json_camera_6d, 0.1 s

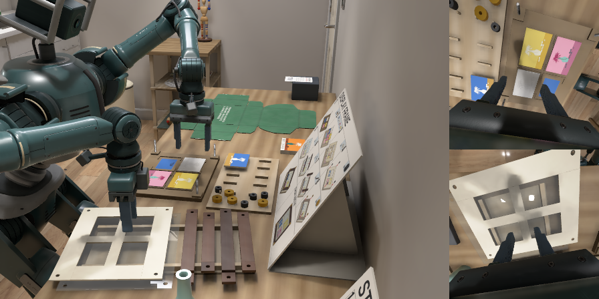R -197 145 957, 0 92 40, -2 -40 92, 41. L -87 -12 1263, -1 92 40, -99 -8 15, 70. Base. Camera 588, 0 -92 -40
{"right": {"position": [-0.197, 0.145, 0.957], "rotation": [-1.000, 0.005, -0.015, -0.016, -0.400, 0.916], "gripper": 0.041}, "left": {"position": [-0.087, -0.012, 1.263], "rotation": [-0.171, 0.390, -0.905, -0.985, -0.076, 0.154], "gripper": 0.070}, "base": [0.000, 0.000, 0.000]}

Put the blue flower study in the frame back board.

{"right": {"position": [-0.197, 0.145, 0.957], "rotation": [-1.000, 0.005, -0.015, -0.016, -0.400, 0.917], "gripper": 0.041}, "left": {"position": [-0.039, -0.021, 1.285], "rotation": [-0.171, 0.394, -0.903, -0.985, -0.072, 0.155], "gripper": 0.070}, "base": [0.000, 0.000, 0.000]}
